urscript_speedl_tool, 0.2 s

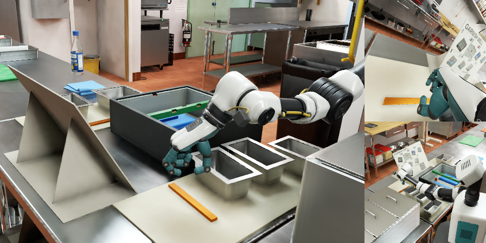R 30 411 740, 1 100 0, -98 1 -17, 16, tips 17 25 106, 17 69 107, 6 43 75, -10 40 66, -21 39 60. Base. Camera 1395, 2 35 94, 100 -4 0

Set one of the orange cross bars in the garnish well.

speedl(in_tool([-0.002, 0.008, 0.014, 0.00, 0.01, -0.68]), a=5)
rq_move(211)
set_thumb([0.000, 0.000, 0.000])
set_index([0.000, 0.000, 0.000])
set_middle([0.000, 0.000, 0.000])
set_ring([0.000, 0.000, 0.000])
set_little([0.000, 0.000, 0.000])
set_base([0.000, 0.000, 0.00])
